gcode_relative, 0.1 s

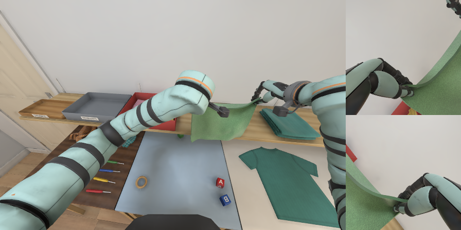R 435 -300 563, 45 1 -89, 89 9 45, 0, tips 12 31 105, 17 42 105, 4 41 106. L 440 -96 564, 45 -11 -89, -85 27 -46, 0, tips 13 -31 106, 19 -43 106, 7 -41 107. Base. Head 0 40. Camera 82 -2 794, 76 0 -65, 0 -100 0

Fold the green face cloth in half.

G4 P0
